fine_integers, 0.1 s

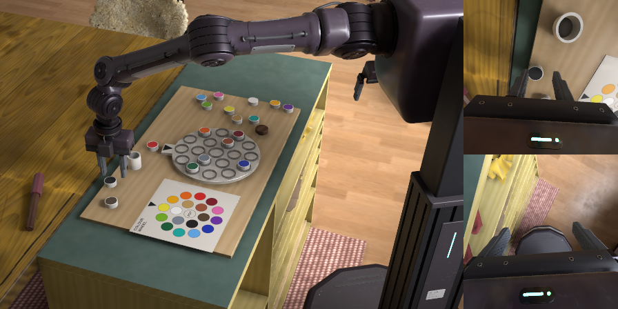R 376 -24 87, 27 1 -96, 1 -100 -1, 110. L 191 748 52, 0 -1 -100, -34 -94 1, 42. Base. Camera -1139 719 1100, 78 -16 -61, -19 -98 2
37574,-2402,8654,-31013,-82,-4303,11000,19097,74781,5212,30874,-5481,20,4178,0,0,0

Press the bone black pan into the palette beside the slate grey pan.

37580,-2420,8650,-31014,-78,-4307,11000,18920,75769,5152,30986,-5481,32,4178,-11,5,-1
